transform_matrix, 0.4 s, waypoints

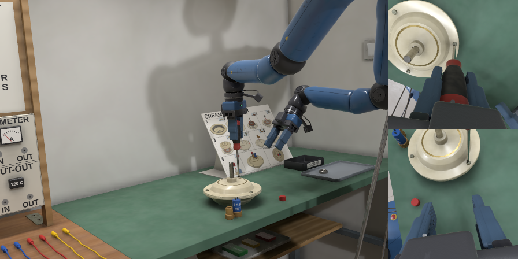R 468 -214 166, 33 58 -74, 87 -50 0, 50. L 569 -121 211, -1 0 -100, -2 -100 0, 30. Base. Camera -78 1168 438, 53 -84 -14, -85 -53 -6
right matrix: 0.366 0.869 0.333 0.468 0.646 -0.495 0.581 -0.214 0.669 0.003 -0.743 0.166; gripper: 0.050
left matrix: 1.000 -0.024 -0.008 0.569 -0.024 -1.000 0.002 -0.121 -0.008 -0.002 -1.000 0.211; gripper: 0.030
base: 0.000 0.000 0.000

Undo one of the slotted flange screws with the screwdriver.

right matrix: 0.366 0.869 0.333 0.468 0.645 -0.495 0.582 -0.214 0.671 0.002 -0.742 0.166
left matrix: 0.587 0.809 0.000 0.568 0.809 -0.587 -0.001 -0.121 -0.001 0.001 -1.000 0.208; gripper: 0.000
